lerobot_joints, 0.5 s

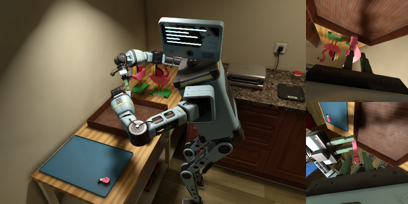R joints 117 15 -79 69 -54 87 40, 510 30 284, -37 53 -76, 16 -77 -62, 32. L joints 104 47 -74 106 106 -53 -26, 522 75 246, 15 -76 -63, 98 19 0, 21. Torso joints 427. Base. Camera 45 1178 1010, 21 -80 -56, -97 -23 -3
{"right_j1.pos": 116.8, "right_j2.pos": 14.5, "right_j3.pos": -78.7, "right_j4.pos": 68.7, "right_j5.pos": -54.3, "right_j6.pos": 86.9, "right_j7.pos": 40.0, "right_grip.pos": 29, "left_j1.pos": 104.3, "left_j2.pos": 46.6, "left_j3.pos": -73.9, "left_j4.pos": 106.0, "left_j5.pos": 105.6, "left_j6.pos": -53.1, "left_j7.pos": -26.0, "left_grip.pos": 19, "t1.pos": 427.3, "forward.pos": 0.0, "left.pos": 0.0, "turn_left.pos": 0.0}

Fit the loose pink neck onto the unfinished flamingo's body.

{"right_j1.pos": 115.8, "right_j2.pos": 14.2, "right_j3.pos": -79.2, "right_j4.pos": 70.1, "right_j5.pos": -55.0, "right_j6.pos": 85.2, "right_j7.pos": 40.7, "right_grip.pos": 29, "left_j1.pos": 104.3, "left_j2.pos": 46.6, "left_j3.pos": -73.9, "left_j4.pos": 106.0, "left_j5.pos": 105.6, "left_j6.pos": -53.1, "left_j7.pos": -26.0, "left_grip.pos": 0, "t1.pos": 427.3, "forward.pos": 0.0, "left.pos": -0.1, "turn_left.pos": 0.0}
